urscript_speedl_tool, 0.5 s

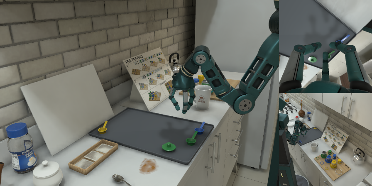R 168 430 981, 0 100 0, 87 -1 -49, 27, tips 0 -22 152, 19 11 153, -19 11 153. Base. Camera 539, -2 34 94, 100 5 0

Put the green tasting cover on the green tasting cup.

speedl(in_tool([-0.234, 0.003, 0.055, 0.01, 0.01, -0.50]), a=5)
rq_move(207)
set_thumb([0.000, 0.000, 0.000])
set_index([0.000, 0.000, 0.000])
set_middle([0.000, 0.000, 0.000])
set_base([0.000, 0.000, 0.000])
